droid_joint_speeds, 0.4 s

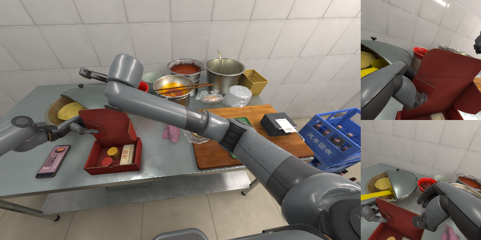R joints 62 13 -49 99 29 -86 87, 570 179 301, 1 45 -89, 100 -2 1, 32, tips 17 22 124, 26 71 125, 6 71 124, -13 40 66. L joints 17 82 -28 98 137 -32 1, 579 310 158, 2 -81 -58, -100 -2 -1, 3, tips 16 -30 123, 24 -49 123, 6 -49 124, -13 -42 57. Torso joints 671. Base. Head -8 46. Camera 130 -10 627, 69 -10 -72, -14 -99 0

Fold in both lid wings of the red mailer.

[0.13, 0.01, -0.31, -0.19, 0.05, 0.21, 0.20, 0.67, 0.000, 0.000, 0.000, 0.000, 0.000, 0.000, 0.000, 0.000, 0.000, 0.000, 0.000, 0.000, 0.00, 0.00, 0.01, 0.00, 0.01, -0.01, 0.00, 1.00, 0.000, 0.000, 0.000, 0.000, 0.000, 0.000, 0.000, 0.000, 0.000, 0.000, 0.000, 0.000, -0.003, 0.000, 0.000, 0.000, 0.00, 0.00]
